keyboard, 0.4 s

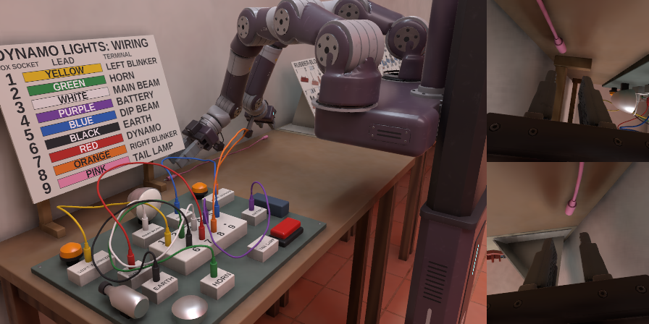R 87 406 1525, 29 57 77, -94 -1 35, 32. L -182 407 1141, -63 57 -53, 64 0 -77, 32. Base. Camera 468, 0 34 94, 100 0 0

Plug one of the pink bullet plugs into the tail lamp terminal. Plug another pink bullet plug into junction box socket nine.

R> a1 s1 L> a2 f1 s1
